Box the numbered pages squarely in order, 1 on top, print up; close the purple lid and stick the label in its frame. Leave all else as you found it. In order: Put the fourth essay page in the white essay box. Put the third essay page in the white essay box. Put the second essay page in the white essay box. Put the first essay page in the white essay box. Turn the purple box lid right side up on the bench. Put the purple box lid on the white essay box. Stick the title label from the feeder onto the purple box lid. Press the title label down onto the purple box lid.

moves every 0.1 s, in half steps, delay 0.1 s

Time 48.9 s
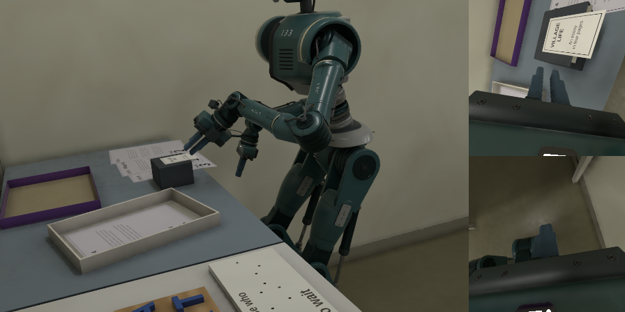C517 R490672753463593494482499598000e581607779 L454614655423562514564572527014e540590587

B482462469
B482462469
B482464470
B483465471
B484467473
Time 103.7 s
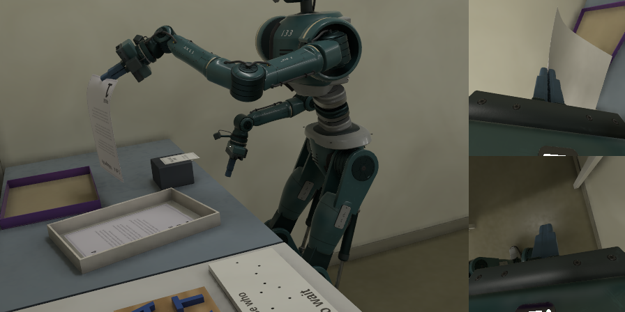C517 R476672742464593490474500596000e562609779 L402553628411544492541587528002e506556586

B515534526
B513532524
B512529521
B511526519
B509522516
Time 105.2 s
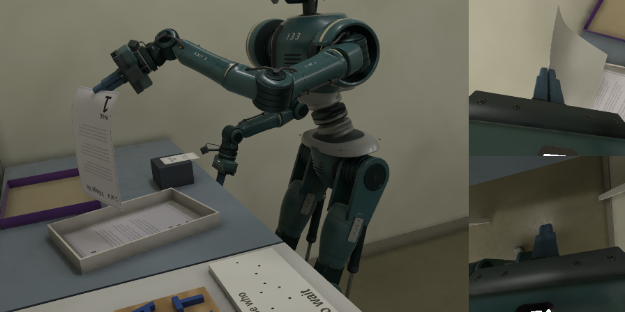C517 R469672703466593486461500592000e549609753 L410553580413544480537587533002e517556554

L482528448500508500500
L475538430500512500500
L473542421501512501500
L474540423501512501500
L481530441500510500500
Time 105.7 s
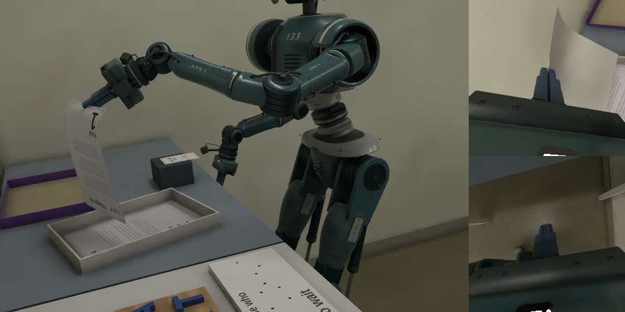C517 R469672703466593486461500592000e549609753 L404560566411545487539587530002e521559551

L487520460499506501500
L494510481
L497504494500500500500
hold
L501498501
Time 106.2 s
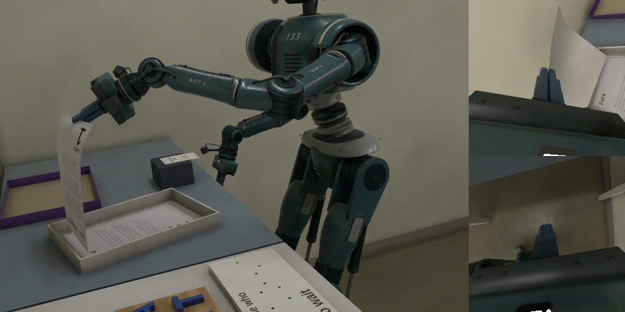C517 R469672703466593486461500592000e549609753 L401566557411544492540587528002e522560551

hold
hold
L499508499
L497518500
L496534498
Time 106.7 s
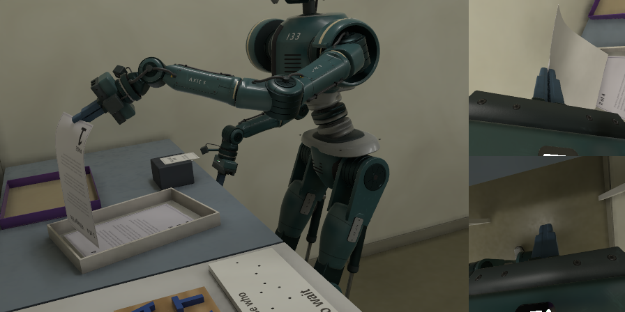C517 R469672703466593486461500592000e549609753 L401566557411544491540587528002e523561551

L496544498
L504550504501500499500
L517552515
L539550527502500496500
L557548537503500494500
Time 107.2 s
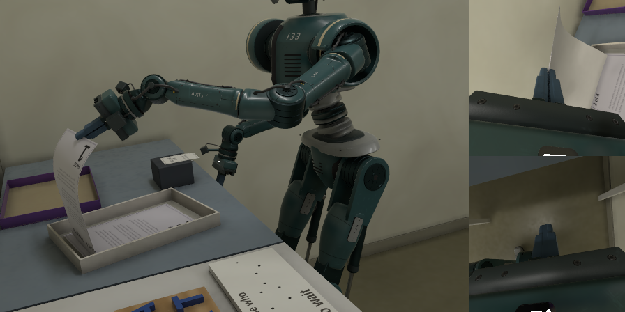C517 R469672703466593486461500592000e549609753 L403578558411545492541587529002e526568550

L568548546504500493500
L571554549504500493500
L568560549504500493500
L566566547504502493500
L564568545504502493500
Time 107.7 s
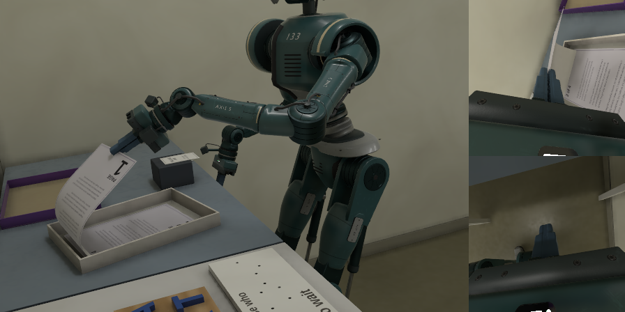C517 R469672703466593486461500592000e549609753 L419591569413549493545584531002e536575546

L561572542506500492500e537528496
L557576540506500492500
L554580537504500493500
L550582536504500493500
L547582533504500493500
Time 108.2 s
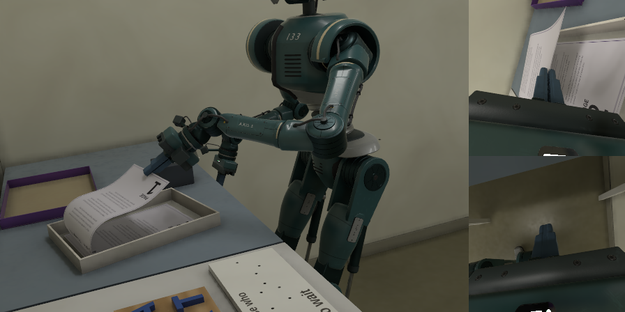C517 R469672703466593486461500592000e549609753 L435610580417555496550579535002e547584546

L540576528504500493500
L536570527504500493500
L529562522504500493500
L525554518504500493500
L517540512
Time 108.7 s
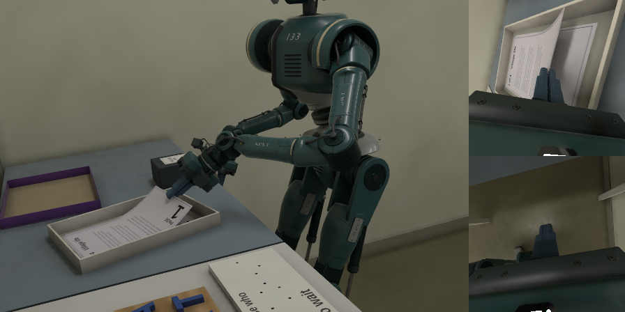C517 R469672703466593486461500592000e549609753 L446629588420560498555574538002e554593549

L511526509
L506512503501500499500
hold
L499500499
hold
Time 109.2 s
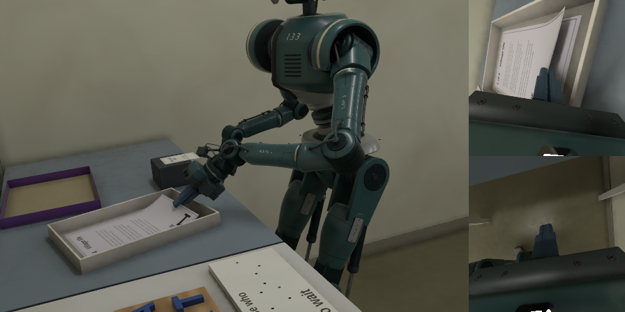C517 R469672703466593486461500592000e549609753 L449635589421562499557573539002e555595550

hold
L500500500
L500500500500500500511
hold
hold
hold
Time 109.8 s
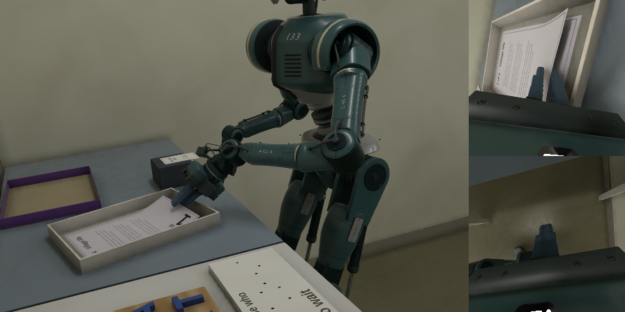C517 R469672703466593486461500592000e549609753 L449636589421562499557573539013e555595550

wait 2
L504488502
L511474506
L519452512
L529436519
L539428527
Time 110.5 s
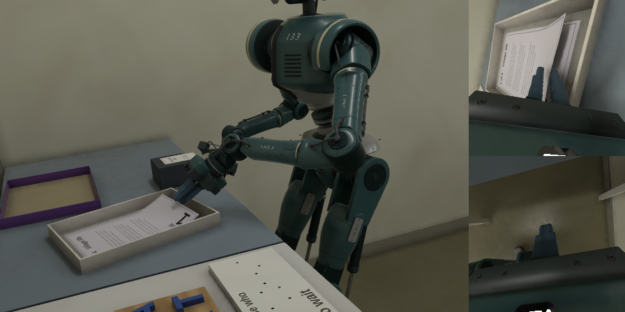C517 R469672703466593486461500592000e549609753 L452628591421562499557573539013e556593548

L546432531
L539448527
L528468521
L514486509
hold
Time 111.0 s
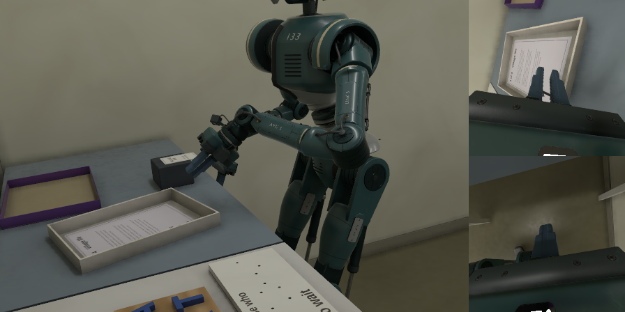C517 R469672703466593486461500592000e549609753 L461615597421562499557573539013e558591546

L500500500
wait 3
B500501501
B500505503
B500512505
B500519508
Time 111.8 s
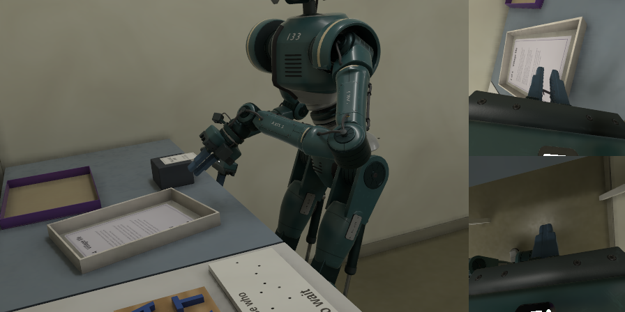C517 R469672701466593485460500592000e549609751 L463614595422562498556573539013e560591544

B500524511
B501529513
B501533514
B500535516
B500536517
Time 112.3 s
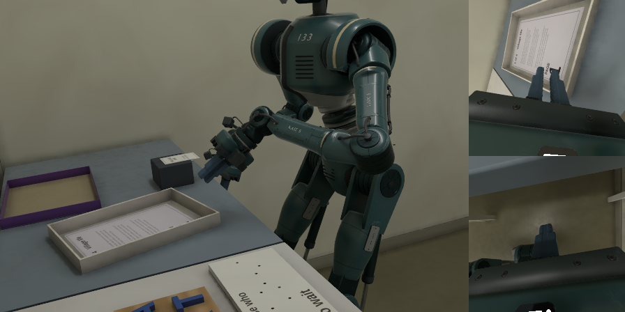C517 R473672684466593484457500590000e551609739 L471614578422562495555573542013e568591533

B500535516
B500534515
B500532515
B501528513
B501523511
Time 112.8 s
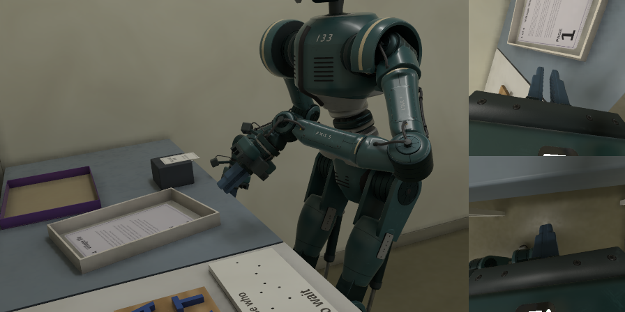C517 R480672661467593482451500587000e555609719 L485614555422562490552573545013e586591515

B500518508
B500512505
hold
hold
hold
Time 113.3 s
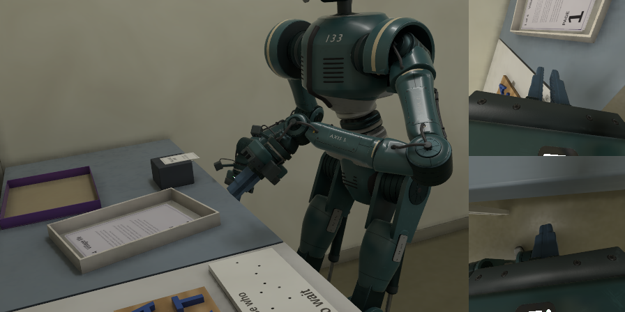C517 R482672655468593482450500586000e556609714 L489614549422562489551572546013e591591510

hold
hold
hold
hold
E496500
E477500
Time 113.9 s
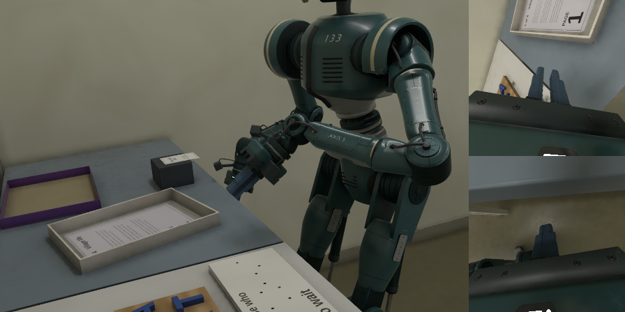C517 R482672655468593481450500586000e556609714 L489614549422562489551573546013e591591510

E447500
E413500
E382500
E363500
E355500
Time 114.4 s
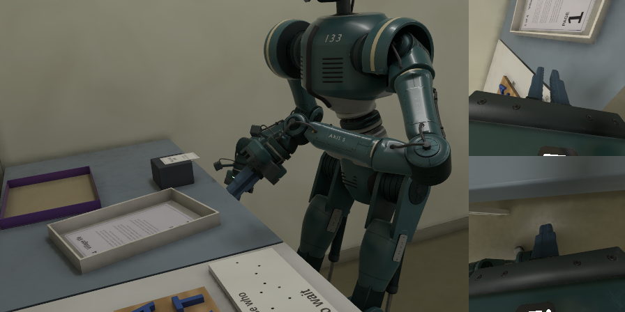C517 R482672655468593482450500586000e556609714 L489614549422562489551573546013e591591510

E361500
E380500
E411500
E447500
hold
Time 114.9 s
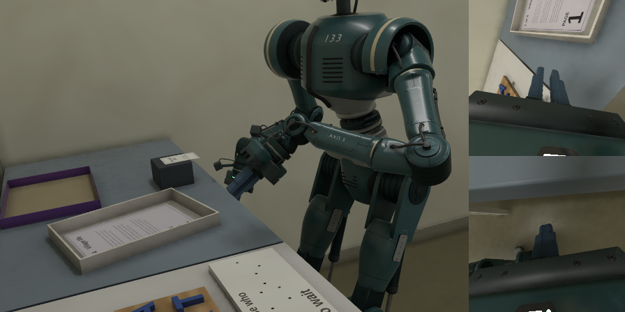C517 R482672655468593481450500586000e556609714 L489614549422562489551573546013e591591510

hold
hold
hold
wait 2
R507496489497500494540
R515488476492498489540
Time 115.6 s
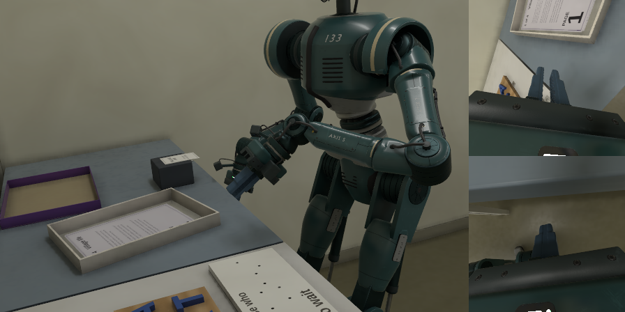C517 R482672655468593481450500586000e556609714 L489614549422562489551573546013e591591510

R525478458488496483540
R535470443483492476540
R541462432478488473534
R545456427476486473500
R545448427474484475500
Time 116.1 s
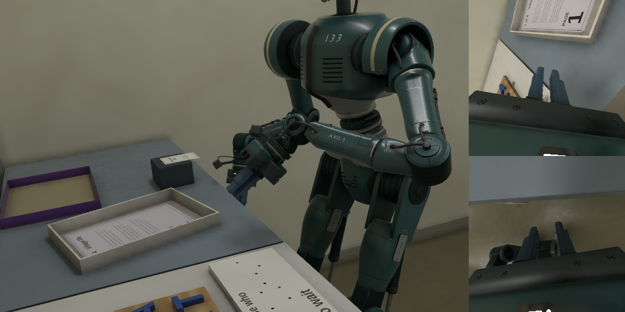C517 R489666643485594469447519583035e552611713 L489614549422562489551573546013e591591510

R541442430475482477500
R537438432473480481500
R531434433470478486500e479514481
R523430434469478492500e481514478
R516428435467480498500e481514478
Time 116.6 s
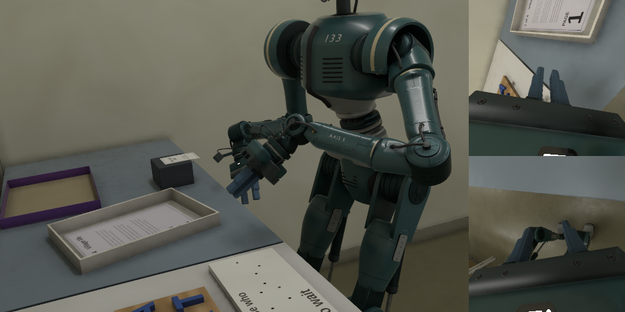C517 R500650624509584447440547565051e545614709 L489614549422562489551573546013e591591510

R504430437466484505500e483512478
R492430439465488509500e484512474
R478434442465494513500e488512471
R465438446466500517500e492514469
R451442450468506520500
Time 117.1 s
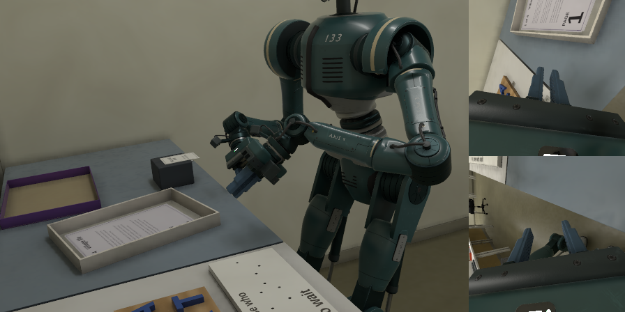C517 R499630606513563423430560538051e540618700 L489614549422562489551573546013e591591510

R442446455471512524500
R434454462475518526500
R427460469477520525500
R420464476481522525500
R417466483483524526500e499510464
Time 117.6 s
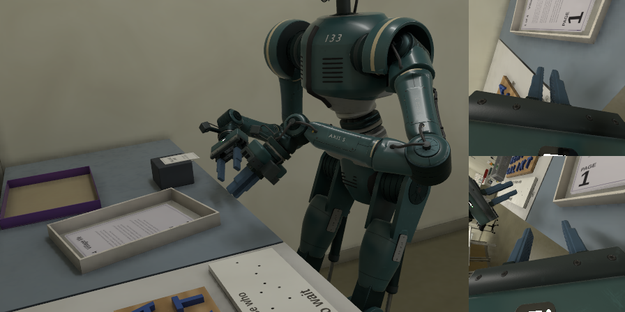C517 R482618596491544410421552533051e538621692 L489614549422562489551573546013e591591510

R414470489487528526500
R413474496489528526500
R411476500491530525500
R410480504493530525500
R407482511497530525500
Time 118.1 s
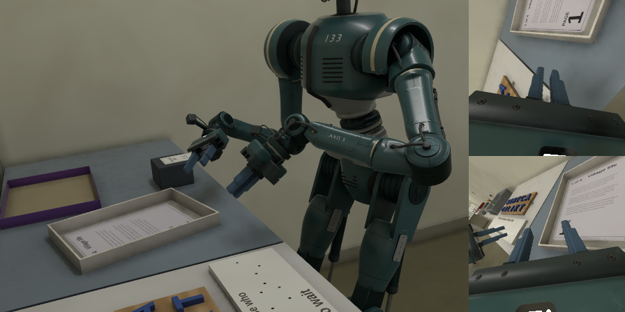C517 R459610594460528413421537548051e536623683 L489614549422562489551573546013e591591510

R403486515499532524500
R404490519501532524500e487504451
R402492521505532522500
R398496524509532519500
R393500527511530519500
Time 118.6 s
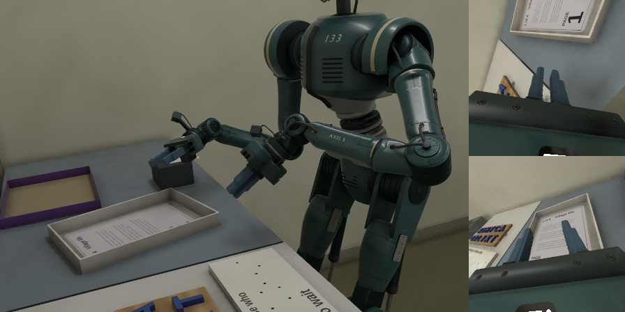C517 R433607598432517428431520570051e530624671 L489614549422562489551573546013e591591510

R390508525514530514500
R388512525517528510500
R388518523520526501500
R388524523521524493500
R392528519520520483500
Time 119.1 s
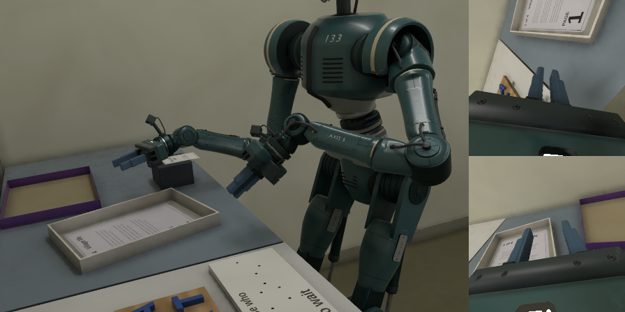C517 R406609604417518448448503585051e519621660 L489614549422562489551573546013e591591510

R397530518519518477500
R410528518516516472500
R425526516514514466500
R445526509512512466500
R460530503508510471500
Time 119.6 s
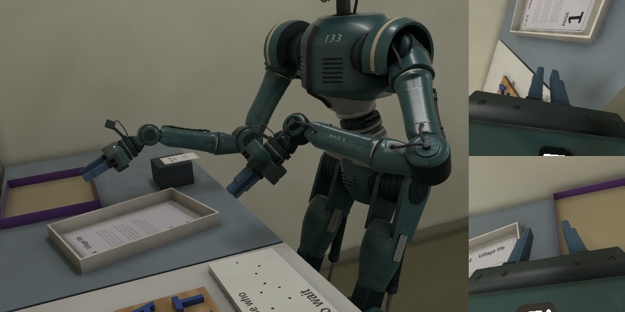C517 R379616610417545467463499593051e494605647 L489614549422562489551573546013e591591510

R480544499506508481500
R494552497503504490500
R499550496
R500536498
R500520500
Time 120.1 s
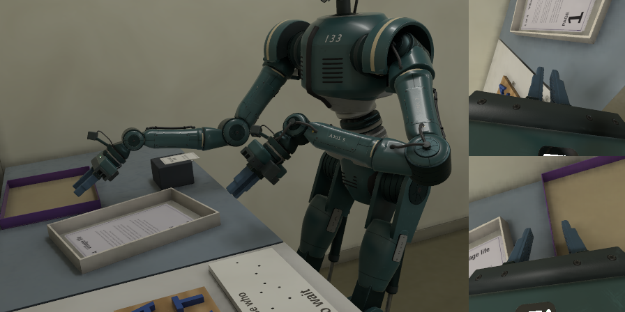C517 R375626609422556473467500594051e490601645 L489614549422562489551573546013e591591510

hold
R500500500
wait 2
R500506500
R500512502
R500522502
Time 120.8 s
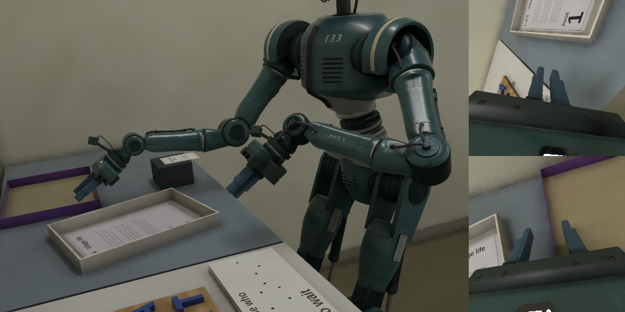C517 R375629609422556473467500594051e491602646 L489614549422562489551573546013e591591510

R502528502
R502532500
R500530500
R500524500
R500514500
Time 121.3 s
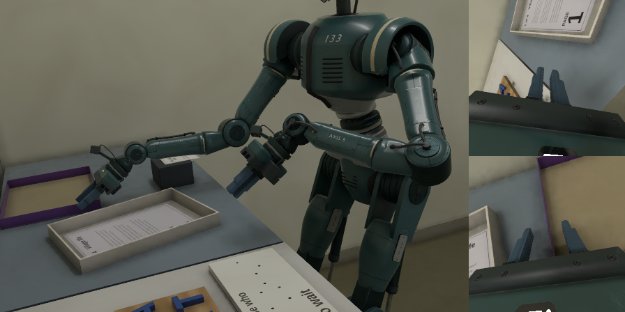C517 R375637610422556473467500594051e490602647 L489614549422562489551573546013e591591510

R500506498
hold
hold
hold
R500500500500500500460
R500500500500500500460
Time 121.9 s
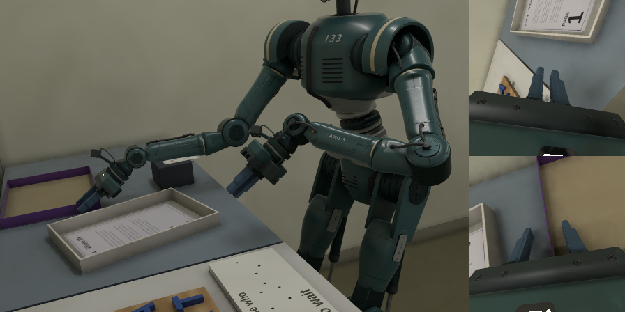C517 R375638610422556473467500594051e490602647 L489614549422562489551573546013e591591510

R500500500500500500460
R500500500500500500462
hold
hold
hold
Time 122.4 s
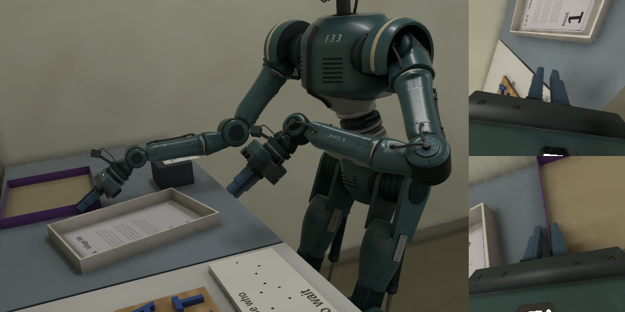C517 R375638610422556473467500594011e490602647 L489614549422562489551573546013e591591510

hold
hold
hold
R502490500
R502478502500500500500
R505462507504504501500
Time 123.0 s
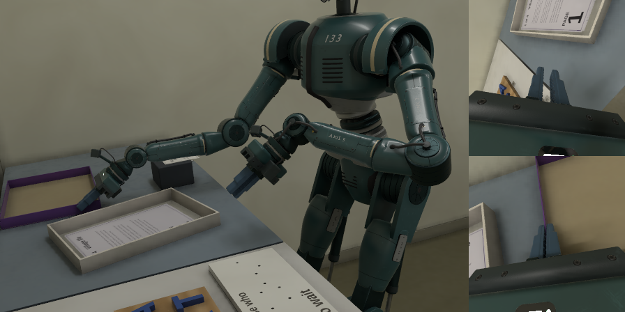C517 R375638610422556473467500594002e490602647 L489614549422562489551573546013e591591510

R510448517508508503500
R520438530517512506500e530514480
R528440543523516507500
R533442550529522506500
R538446555531524506500
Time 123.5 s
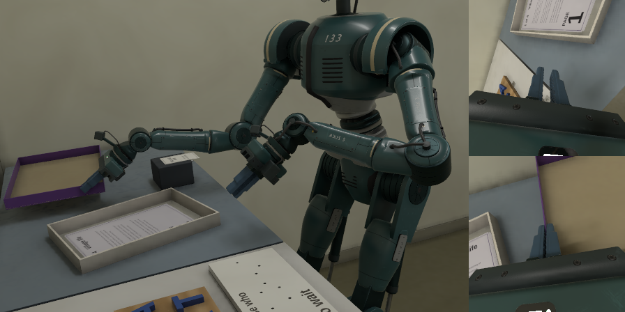C517 R379624615419556485475489596002e496605643 L489614549422562489551573546013e591591510

R537450553531524506500
R538458555531522504500
R537462553533522502500
R537464553533522502500
R537464553532524500500
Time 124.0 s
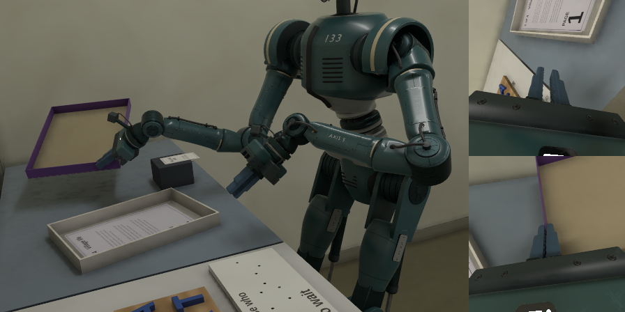C517 R390612629417553519497463593002e504608640 L489614549422562489551573546013e591591510

R538466555532524498500
R537468553532522496500
R537470553532522496500
R537472553531524494500
R537472553531524492500
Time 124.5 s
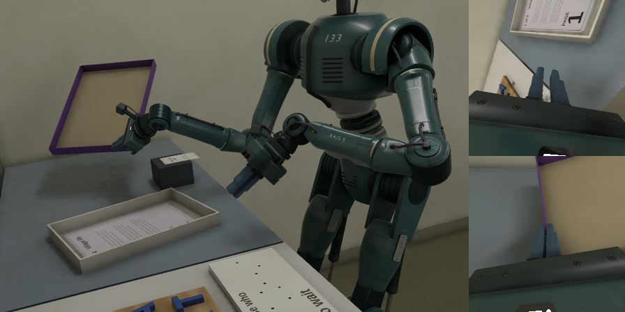C517 R401602645427544552516436575002e506609640 L489614549422562489551573546013e591591510

R537474553531522490500
R537476553531522490500
R537478553529524490500
R537478553529524488500
R537478553528524486500
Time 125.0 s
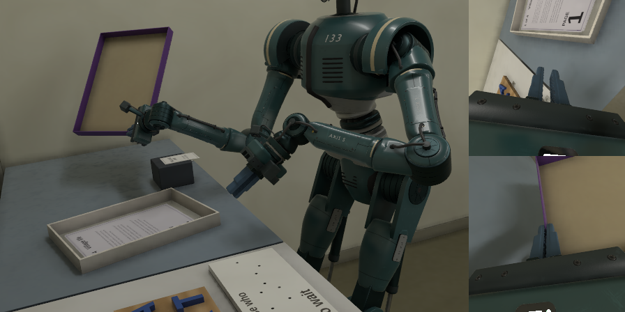C517 R410596658442533575523419554002e506610642 L489614549422562489551573546013e591591510

R539478553528524484500
R539478553526524484500
R537478553524524483500
R538478555524524483500
R540480555526524480500
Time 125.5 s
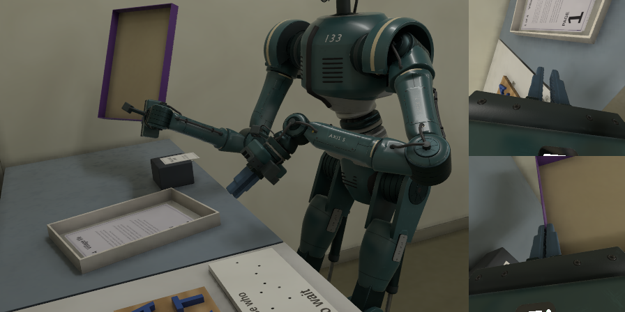C517 R422590673467519593518405526002e504611648 L489614549422562489551573546013e591591510

R540482555524524481500
R539482553523524479500e502506518
R537480553521524477500e507506507
R537482552519522477500e506508511
R539482551519522477500e505510524
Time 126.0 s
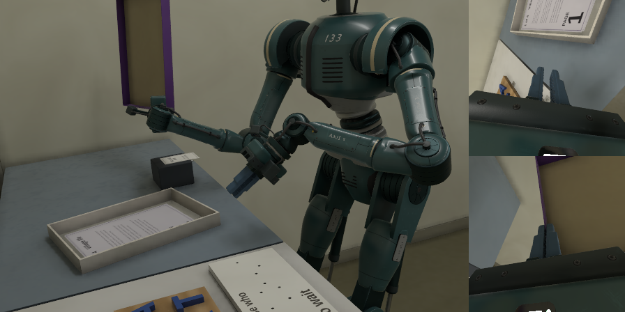C517 R431585686488504599504400505002e504613651 L489614549422562489551573546013e591591510

R539482553519524475500e509508519
R540482555519524475500e513508508
R542484557519520473500
R542484559516516472500
R545482563516514470500
